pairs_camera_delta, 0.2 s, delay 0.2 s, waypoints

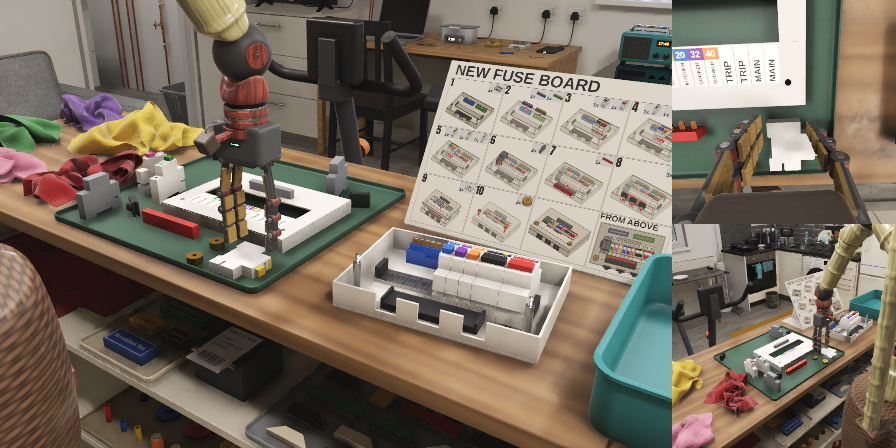R -130 14 1012, 0 91 41, 82 23 -52, 61. Base. Camera 480, 0 -91 -42

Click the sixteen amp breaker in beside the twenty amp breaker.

position x=+1 y=-30 z=-20 rotation rx=+2.8 ry=+7.3 rz=+8.6 grip=-3 | base forward=+0 left=+1 turn_left=+0.0
